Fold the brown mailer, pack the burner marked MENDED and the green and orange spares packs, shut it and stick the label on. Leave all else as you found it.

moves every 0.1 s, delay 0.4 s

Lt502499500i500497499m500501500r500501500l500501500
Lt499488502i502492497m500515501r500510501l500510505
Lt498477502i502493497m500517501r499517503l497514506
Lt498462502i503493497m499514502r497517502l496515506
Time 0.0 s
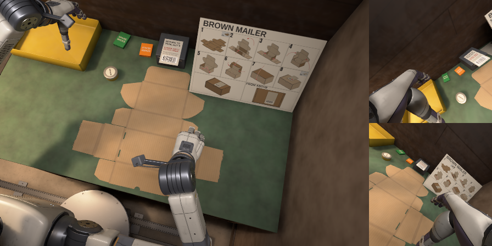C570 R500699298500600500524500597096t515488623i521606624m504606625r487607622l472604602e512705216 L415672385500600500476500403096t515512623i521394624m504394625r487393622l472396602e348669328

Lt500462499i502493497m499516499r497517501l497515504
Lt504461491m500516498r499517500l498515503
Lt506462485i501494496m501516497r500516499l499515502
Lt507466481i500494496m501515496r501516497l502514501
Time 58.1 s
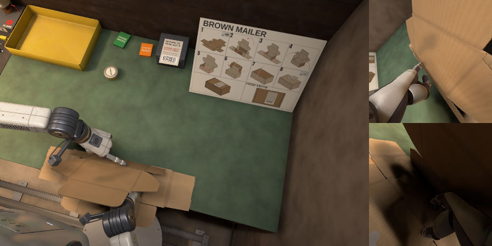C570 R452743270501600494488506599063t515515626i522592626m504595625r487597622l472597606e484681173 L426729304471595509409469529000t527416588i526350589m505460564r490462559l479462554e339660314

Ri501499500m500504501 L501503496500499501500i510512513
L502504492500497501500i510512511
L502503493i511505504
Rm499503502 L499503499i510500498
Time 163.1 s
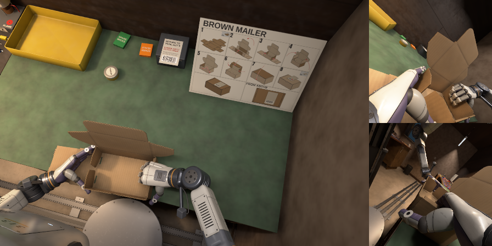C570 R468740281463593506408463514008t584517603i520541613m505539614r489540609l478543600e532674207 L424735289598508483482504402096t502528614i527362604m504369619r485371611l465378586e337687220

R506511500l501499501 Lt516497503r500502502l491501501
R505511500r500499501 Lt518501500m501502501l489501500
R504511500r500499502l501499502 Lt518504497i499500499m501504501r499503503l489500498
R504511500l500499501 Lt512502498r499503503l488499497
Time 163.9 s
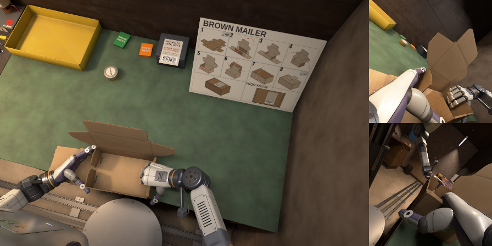C570 R468744281463593506408462514006t584517603i520540614m506537612r490540609l479543600e530676208 L424735289598507482482504402096t526527617i525366607m504368618r485371612l465377586e337687220

R505514499l500502499 Lt491500498i501497497r501499498l488499497
Rl502500500 Lt492499499i500499499m499502501r499503502
Lt500501499i499500500
Lt505501501i499501501m500504501r499503503
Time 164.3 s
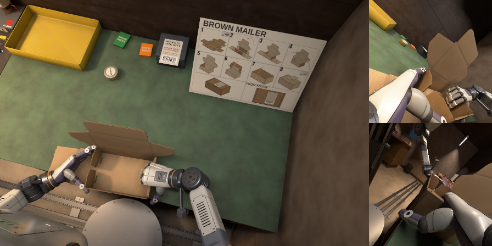C570 R468746281464593507408463514006t584517603i520540614m506537611r490540609l478543600e530676208 L423735289598507482482504402096t525526617i525365607m504367618r485369611l465375584e337687220

R505514499l501499500 Lt508500501m501503500l489500496
R505516499 Lt504499501i500498498m501503500
Lt498502498i500496496m502503501l489500497
Lt495502498i501495495r500503502
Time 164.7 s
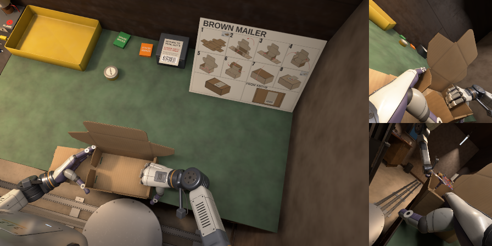C570 R468746281464593508408464514006t584517603i520540614m506537612r490540609l478544600e529677208 L424735289598507482482504402096t517527615i525366607m503367618r485370610l464375584e337687220

hold
Lt486498500i500502502m500500502r500502501l497502503
Ri500504504m499504506r499510507l497508505 Lm500502504r500503502l496504506
Ri500514507m498513509r499513508l499512506 Li499504504m500504504l494505506
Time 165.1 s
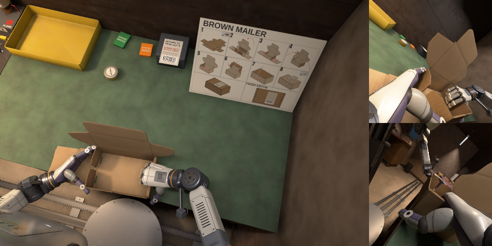C570 R468746281464593508408464514006t584517603i520540614m506537611r490540609l478543600e529677208 L424735289598507482482504402096t523528616i525365606m504368617r485370611l464377584e337687220

Ri500514507m498513509r499513508l499512505 Lr500503502l491504504
Ri500514507m499514509r499514507l499513504 Lm500503501r500501501l490502501
R504516498i500514506m500514508r499514505l498513503 Lm500500498r500499500l488499497
Ri500515506m501514508r499512503l497512503
